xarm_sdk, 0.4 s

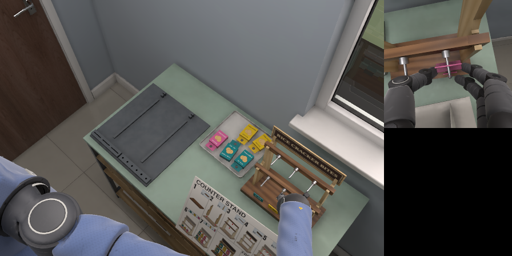R 642 -708 141, 37 -9 -93, -40 -91 -7, 44, tips 0 -34 176, 15 37 179, -15 27 177. Base. Camera 18 -694 1620, 43 31 -85, 52 -85 -4
arm.set_servo_cartesian([641.9, -708.0, 140.9, -175.4, -21.7, -25.6])
arm.set_gripper_position(243)
arm.move_thumb(0.0, -34.2, 176.3)
arm.move_index(15.2, 37.0, 178.8)
arm.move_middle(-15.2, 26.5, 176.7)
base.move(0.0, 0.0, 0.0)

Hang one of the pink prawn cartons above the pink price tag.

arm.set_servo_cartesian([642.0, -707.9, 140.1, -175.5, -21.7, -25.6])
arm.set_gripper_position(282)
arm.move_thumb(0.0, -38.2, 176.7)
arm.move_index(15.2, 41.5, 178.9)
arm.move_middle(-15.2, 30.7, 176.7)
